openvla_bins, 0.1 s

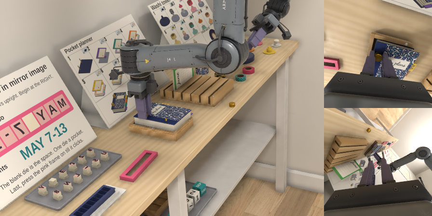R 317 -227 1808, -55 71 -43, 45 -19 -88, 20. L -55 16 1628, 9 90 43, 44 -42 79, 20. Base. Camera 770, -9 -90 -43

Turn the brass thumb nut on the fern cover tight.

128 128 128 128 128 128 54 128 128 128 129 138 133 0 128 128 128
